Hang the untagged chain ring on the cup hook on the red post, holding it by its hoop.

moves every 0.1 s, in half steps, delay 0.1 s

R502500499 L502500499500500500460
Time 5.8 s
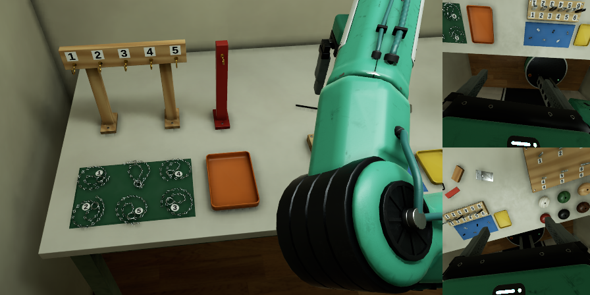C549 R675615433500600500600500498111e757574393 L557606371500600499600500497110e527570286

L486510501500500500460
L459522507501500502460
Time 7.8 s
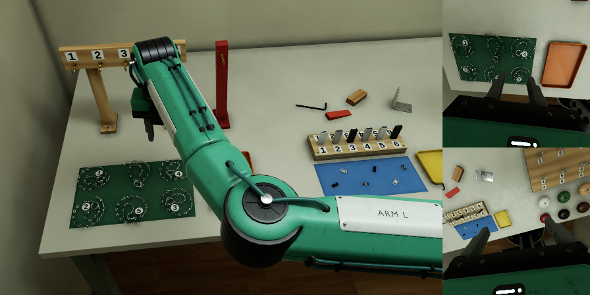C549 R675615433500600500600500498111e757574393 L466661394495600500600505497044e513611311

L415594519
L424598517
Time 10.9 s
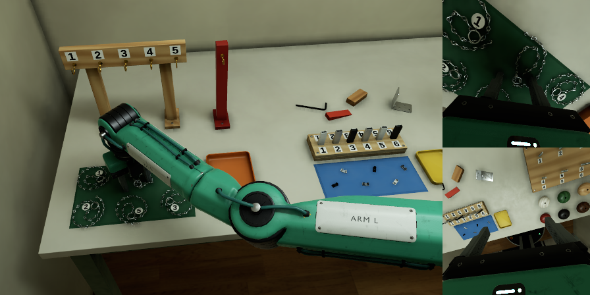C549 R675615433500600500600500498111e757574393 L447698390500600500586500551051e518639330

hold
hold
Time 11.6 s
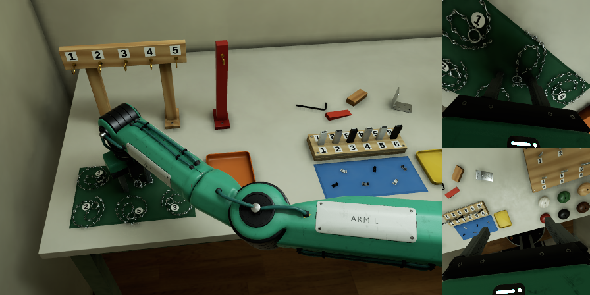C549 R675615433500600500600500498111e757574393 L447697390500600500586500551051e518639329

hold
L503502500500500500476
L504504502500500500470
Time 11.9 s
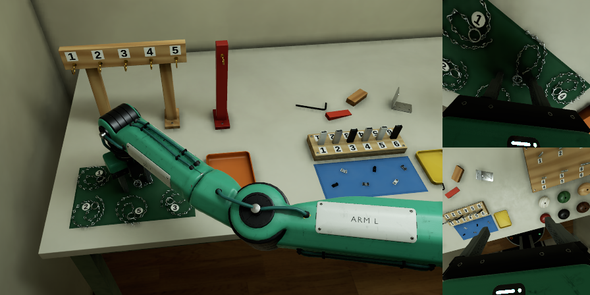C549 R675615433500600500600500498111e757574393 L447697390500600500586500551051e518639329

hold
hold
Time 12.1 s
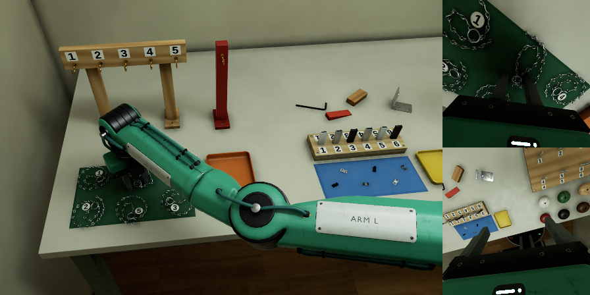C549 R675615433500600500600500498111e757574393 L447698390500600500586500551021e518639330

hold
L502502499500500500495
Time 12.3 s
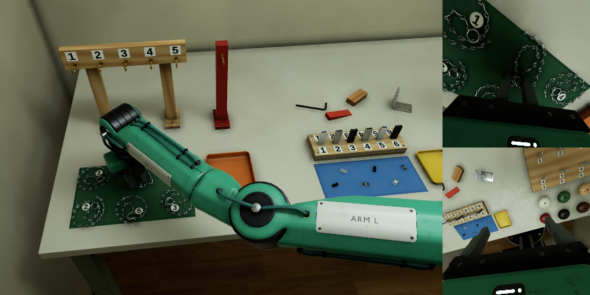C549 R675615433500600500600500498111e757574393 L448698390500600500586500551021e518639330

hold
hold
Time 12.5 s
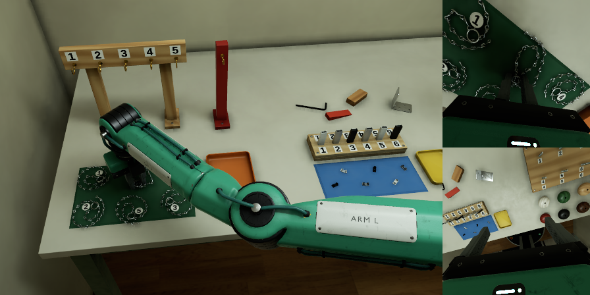C549 R675615433500600500600500498111e757574393 L448698390500600500586500551019e518639330

hold
L503480497500500500496
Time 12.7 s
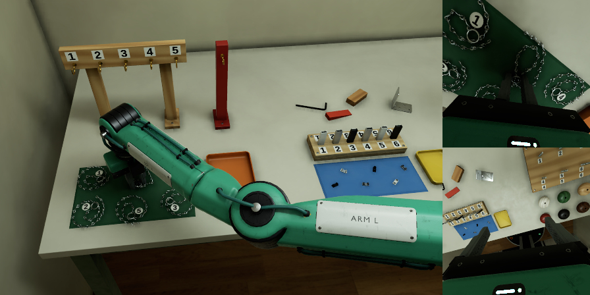C549 R675615433500600500600500498111e757574393 L448698390500600500586500551019e518639330

L503454497
L503418500501502502500
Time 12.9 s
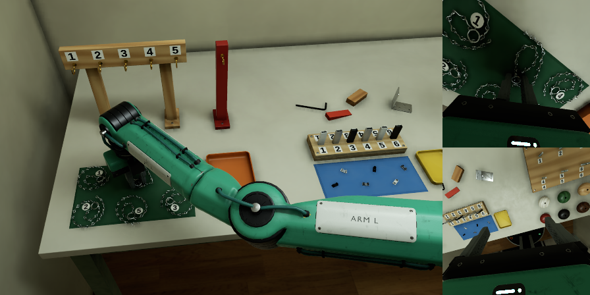C549 R675615433500600500600500498111e757574393 L448694390500600500586500551019e518638329

L506392501502506499500
L507380502500508500500
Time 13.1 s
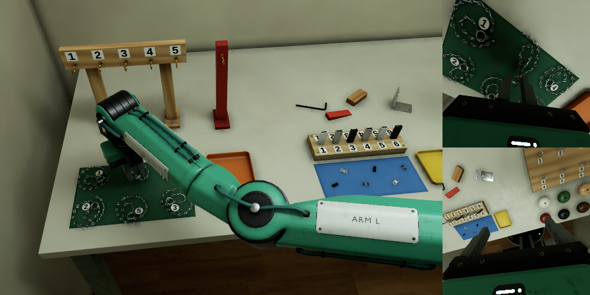C549 R675615433500600500600500498111e757574393 L448686391499600500586501550019e517636328

L508380504500508500500
L509382505500510500500
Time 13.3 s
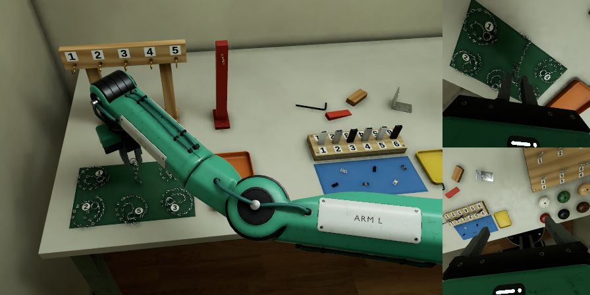C549 R675615433500600500600500498111e757574393 L448670391499600500588500547019e516630329

L512382506500510500500
R503500497 L518384513500510500500
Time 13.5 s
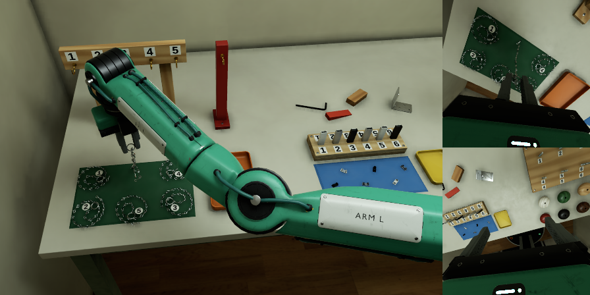C549 R675615433500600500600500498111e757574393 L449661392500600500590500544019e516628330

L526388520500510500500
L534406529500508500500e508462542
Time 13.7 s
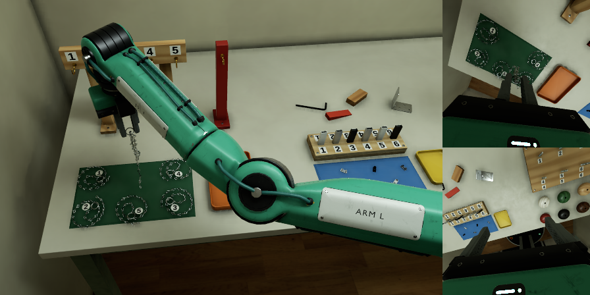C549 R675615433500600500600500498111e757574393 L451649393500600500591500542019e517625334

L539424536500508500500e507460528
Re500500500 L548436544500508500500e505454516
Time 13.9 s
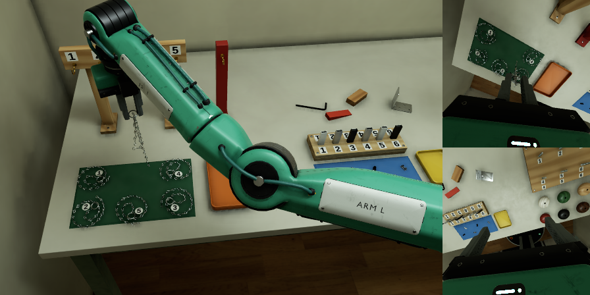C549 R675615433500600500600500498111e757574393 L455638397500600500592500538019e518619339

Re500502500 L564448557500508500500e503454510
L576462569500508500500e507464515
